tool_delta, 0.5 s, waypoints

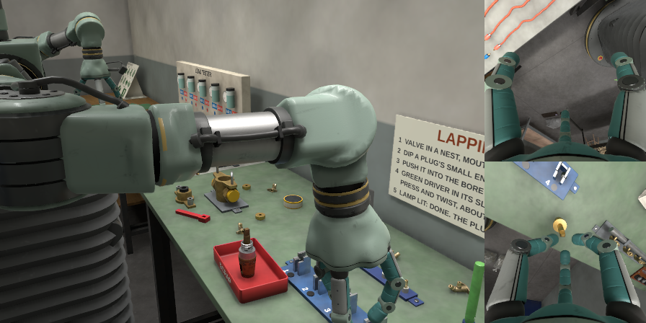R 131 342 411, 17 99 0, 51 -9 -85, 26, tips 0 -21 146, 18 11 147, -18 10 147. L -461 246 1294, 0 100 0, 43 0 -90, 142, tips 0 82 147, 71 -41 147, -71 -41 147. Base. Camera 468, -1 32 95, 100 3 0

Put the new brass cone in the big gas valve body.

R500495514500500500502t500500500i501500500m499501500 L500500500 B500500500
